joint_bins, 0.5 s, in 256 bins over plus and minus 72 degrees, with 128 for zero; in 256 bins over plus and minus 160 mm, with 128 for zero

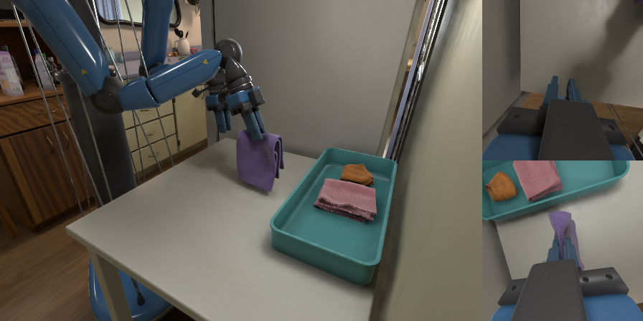R joints -42 16 98 -20 -94 42, 511 70 955, 46 -4 -89, -9 -100 0, 11. L joints -3 -27 134 -1 -97 2, 301 208 892, 18 0 -98, -1 -100 -1, 20. Torso joints 732. Base. Camera 824 -530 1218, -47 76 -45, 85 53 0

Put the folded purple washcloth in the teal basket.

142 150 102 133 142 112 17 128 128 128 128 128 128 54 128 128 128 128
